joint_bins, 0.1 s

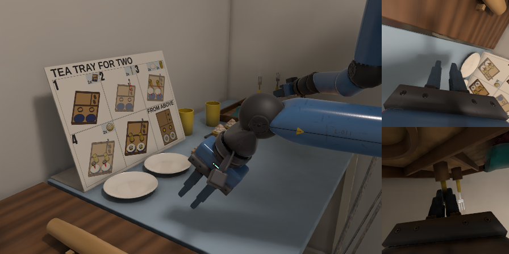R joints 68 0 79 58 -25 -65, 353 -679 79, 65 -66 -39, 71 70 0, 10. L joints 2 -19 112 7 -59 -102, 440 204 68, 56 -9 -82, 81 -12 57, 22. Torso joints 742. Base. Camera 256 747 411, 30 -89 -33, -95 -32 0

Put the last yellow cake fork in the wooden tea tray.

128 129 124 134 129 121 1 128 128 128 128 128 128 60 128 128 128 128
